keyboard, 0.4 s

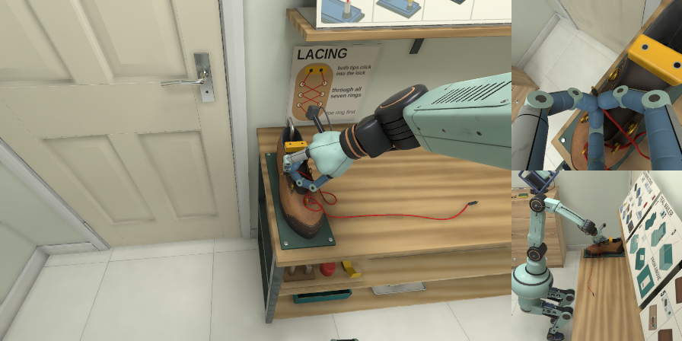R 82 380 366, -60 75 28, 80 54 25, 2, tips 0 -7 131, 9 5 133, -9 4 133. Base. Head -5 46. Camera 1305, 0 72 70, 100 0 0

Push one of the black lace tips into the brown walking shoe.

> thumb 0 -4 1 index 4 3 2 middle -5 3 2
